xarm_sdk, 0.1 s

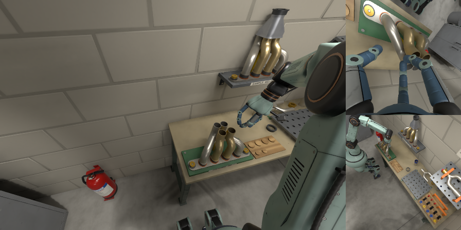R 357 -227 1012, -1 37 -93, 6 93 37, 34, tips 0 -58 147, 8 4 147, -8 4 147. Base. Head -14 45. Camera 55 190 1461, 69 -18 -70, -25 -97 0
arm.set_servo_cartesian([356.9, -226.9, 1011.9, 158.1, -2.1, 177.2])
arm.set_gripper_position(204)
arm.move_thumb(0.0, -58.2, 146.8)
arm.move_index(7.5, 3.7, 147.3)
arm.move_middle(-7.6, 4.0, 147.1)
base.move(0.0, 0.0, 0.0)
head.move(-14.4, 44.6)

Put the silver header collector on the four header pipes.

arm.set_servo_cartesian([351.1, -229.2, 993.6, 150.9, 0.1, 179.8])
arm.set_gripper_position(203)
arm.move_thumb(0.0, -58.1, 146.8)
arm.move_index(7.2, 3.8, 147.1)
arm.move_middle(-7.2, 4.0, 146.9)
base.move(-0.1, 0.0, 0.0)
